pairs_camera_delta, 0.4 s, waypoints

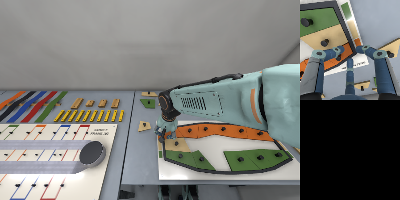R 79 173 524, 1 70 71, -62 -56 56, 31, tips 0 -24 147, 21 12 147, -20 12 147. Base. Head 0 46. Camera 562, 0 -70 -72

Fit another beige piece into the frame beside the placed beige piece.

position x=-107 y=-45 z=+56 rotation rx=+1.0 ry=-10.2 rz=-9.4 grip=+1 thumb thumb_x=+0 thumb_y=+0 thumb_z=+0 index index_x=+0 index_y=+0 index_z=+0 middle middle_x=+0 middle_y=+0 middle_z=+0 | base forward=+0 left=+0 turn_left=+0.0
